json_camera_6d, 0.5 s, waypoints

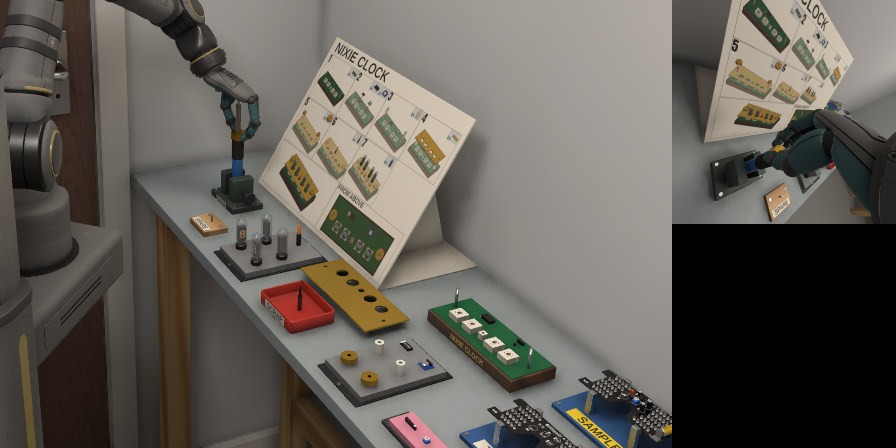R -167 -159 1860, -5 89 46, 91 24 -35, 10, tips 21 28 104, 21 49 105, 5 53 106. Camera 1659, 6 -89 -46
{"arm": {"position": [-0.167, -0.159, 1.860], "rotation": [0.416, -0.399, 0.817, 0.908, 0.235, -0.347], "gripper": 0.010, "thumb": [0.021, 0.028, 0.104], "index": [0.021, 0.049, 0.105], "middle": [0.005, 0.053, 0.106]}}

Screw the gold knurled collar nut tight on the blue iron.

{"arm": {"position": [-0.168, -0.164, 1.855], "rotation": [0.415, -0.394, 0.820, 0.908, 0.235, -0.347], "gripper": 0.015, "thumb": [0.021, 0.025, 0.103], "index": [0.021, 0.052, 0.105], "middle": [0.005, 0.056, 0.106]}}
